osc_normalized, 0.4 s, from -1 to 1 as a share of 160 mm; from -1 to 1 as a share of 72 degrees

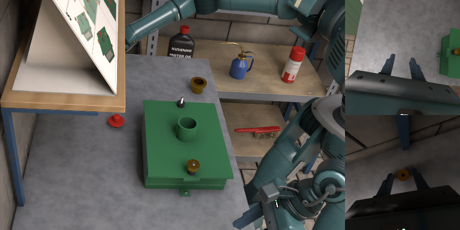R 579 -587 16, 50 -31 -81, -53 -85 -1, 52. L 540 131 153, 45 -29 -85, -53 -85 0, 40. Base. Camera 974 374 819, -49 -58 -65, -83 55 14

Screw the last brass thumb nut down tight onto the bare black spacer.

[0.000, 0.000, 0.000, 0.000, 0.000, 0.000, 0.18, 0.000, 0.000, 0.000, 0.000, 0.000, 0.000, 0.27, 0.000, 0.000, 0.000]
